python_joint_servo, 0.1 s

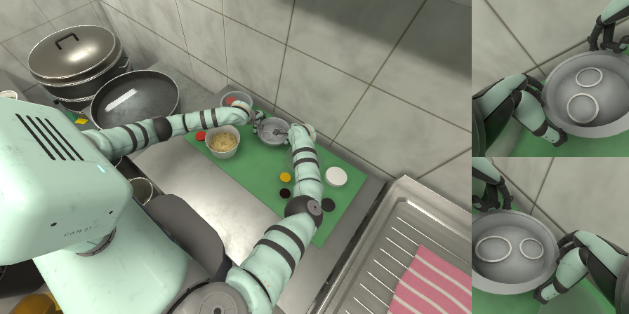R joints 69 18 -61 43 76 -47 40, 652 -17 38, -6 25 -97, 97 26 0, 40, tips 12 4 97, 12 75 98, 5 37 62. L joints 50 22 -39 72 42 -77 87, 621 97 36, 7 -24 -97, -96 -27 0, 40, tips 12 -4 97, 12 -76 98, 5 -36 62. Torso joints 312. Base. Camera 129 -221 803, 35 34 -87, 66 -75 -3
right.servo_j([1.209, 0.307, -1.065, 0.756, 1.334, -0.818, 0.698])
right.gripper.move(0.040)
right.move_thumb(0.012, 0.004, 0.097)
right.move_index(0.012, 0.075, 0.098)
right.move_middle(0.005, 0.037, 0.062)
left.servo_j([0.874, 0.386, -0.687, 1.263, 0.731, -1.346, 1.523])
left.gripper.move(0.040)
left.move_thumb(0.012, -0.004, 0.097)
left.move_index(0.012, -0.076, 0.098)
left.move_middle(0.005, -0.036, 0.062)
torso.move(0.312)
base.move(0.000, 0.000, 0.000)

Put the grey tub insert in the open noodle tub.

right.servo_j([1.233, 0.330, -1.107, 0.785, 1.364, -0.822, 0.730])
right.move_middle(0.005, 0.037, 0.063)
left.servo_j([0.882, 0.390, -0.678, 1.280, 0.749, -1.375, 1.528])
left.gripper.move(0.039)
left.move_thumb(0.013, -0.004, 0.097)
left.move_index(0.012, -0.075, 0.098)
left.move_middle(0.005, -0.037, 0.062)
